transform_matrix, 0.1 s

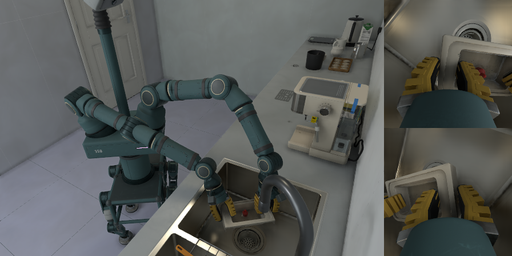R 548 444 726, 46 31 -83, 6 -95 -32, 32. L 537 603 728, 26 -5 -96, 7 -100 7, 31. Camera 1173 344 1550, -83 0 -55, 4 100 -7
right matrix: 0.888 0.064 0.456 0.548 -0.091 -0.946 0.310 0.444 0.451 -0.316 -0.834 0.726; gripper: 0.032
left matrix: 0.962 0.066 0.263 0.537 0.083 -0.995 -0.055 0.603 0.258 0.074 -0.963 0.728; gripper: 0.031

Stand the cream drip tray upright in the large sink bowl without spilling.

right matrix: 0.888 0.064 0.455 0.547 -0.091 -0.946 0.310 0.445 0.451 -0.317 -0.834 0.724; gripper: 0.057
left matrix: 0.962 0.066 0.263 0.537 0.087 -0.994 -0.066 0.603 0.257 0.086 -0.962 0.726; gripper: 0.026
